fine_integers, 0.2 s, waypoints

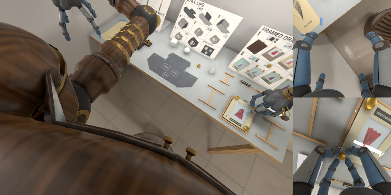R 637 -468 37, 0 0 -100, 55 83 0, 33, tips 0 -27 179, 27 0 179, 0 26 179, -27 0 179. L 501 639 318, 0 0 -100, 0 -100 0, 195, tips 0 110 179, 110 0 179, 0 -110 179, -110 0 179. Base. Camera 92 27 742, 38 20 -90, 45 -89 0
63740,-46833,3686,-9030,-30064,-19,3334,0,-2663,17884,2658,-44,17927,30,2631,17917,-2658,11,17905,50106,63893,31764,-31415,9,33,19540,0,10971,17885,10969,2,17886,-4,-10983,17879,-10981,-1,17880,0,0,0

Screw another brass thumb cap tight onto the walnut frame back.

63697,-46856,3556,-9428,-29927,-26,2228,0,-2179,17883,2072,-44,17924,30,2044,17914,-2166,11,17904,50103,63892,31761,-31423,9,17,19540,0,10971,17885,10970,2,17886,-4,-10983,17879,-10981,-1,17880,2,2,4
